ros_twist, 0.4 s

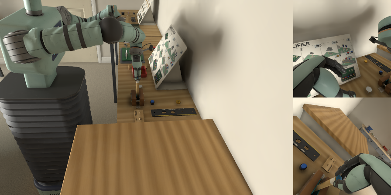R 466 -44 148, 0 0 -100, -8 -100 0, 4, tips 12 30 104, 20 48 105, 5 47 105. L 425 226 242, 0 -64 -77, -100 0 0, 44, tips 12 -11 105, 20 -68 106, 5 -68 106. Base. Camera 429 -927 673, 8 80 -59, 100 -7 3

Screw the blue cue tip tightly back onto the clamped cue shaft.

right_twist: {linear: {x: 0.001, y: -0.002, z: 0.000}, angular: {x: -0.01, y: -0.01, z: -1.94}}
right_gripper: {position: 0.000}
right_thumb: {thumb_x: 0.000, thumb_y: 0.000, thumb_z: 0.000}
right_index: {index_x: 0.000, index_y: 0.000, index_z: 0.000}
right_middle: {middle_x: 0.000, middle_y: 0.000, middle_z: 0.000}
left_twist: {linear: {x: 0.000, y: -0.001, z: 0.000}, angular: {x: 0.00, y: 0.00, z: 0.00}}
left_gripper: {position: 0.044}
left_thumb: {thumb_x: 0.000, thumb_y: 0.000, thumb_z: 0.000}
left_index: {index_x: 0.000, index_y: 0.000, index_z: 0.000}
left_middle: {middle_x: 0.000, middle_y: 0.000, middle_z: 0.000}
cmd_vel: {linear: {x: 0.000, y: 0.000}, angular: {z: 0.000}}
